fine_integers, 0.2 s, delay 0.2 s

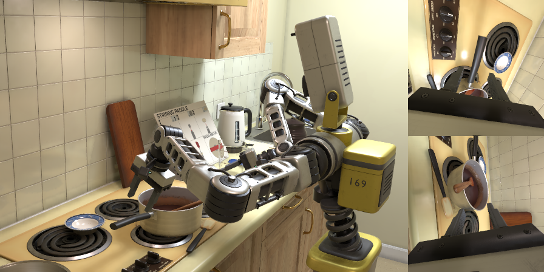R 337 100 167, 77 43 -47, 44 16 88, 50. L 430 399 169, 41 4 -91, 91 2 41, 56. Base. Camera -375 1341 673, 52 -81 -25, -83 -55 4
33677,9962,16659,12596,19705,12377,5025,42995,39897,16899,19722,20258,4703,5591,0,0,0

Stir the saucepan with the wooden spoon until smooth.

done
